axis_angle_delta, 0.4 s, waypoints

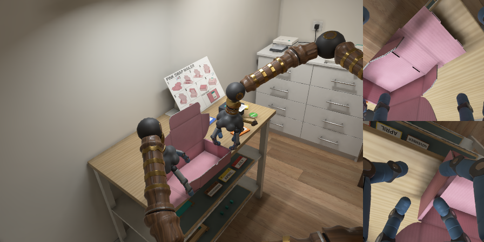R 753 -160 884, 15 3 -99, 37 92 8, 66, tips 0 -46 179, 46 0 179, -2 40 174, -46 0 179. L 767 217 928, 4 -21 -98, 1 98 -21, 195, tips 0 110 179, 110 0 179, 0 -110 179, -110 0 179. Base. Camera 172 698 1683, 60 -59 -54, -74 -67 -10

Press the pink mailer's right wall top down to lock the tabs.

right position: -0.1 -0.3 -1.2; rotation: -0.87 0.49 -0.04 2.0; gripper: 8.0; thumb: 0.0 0.1 0.0; index: 0.0 0.0 0.0; middle: 0.5 1.5 0.9; ring: 0.0 0.0 0.0
left position: 0.0 0.0 0.0; gripper: 19.5; thumb: 0.0 0.0 0.0; index: 0.0 0.0 0.0; middle: 0.0 0.1 0.0; ring: 0.0 0.0 0.0
base: 0.0 0.0 0.0
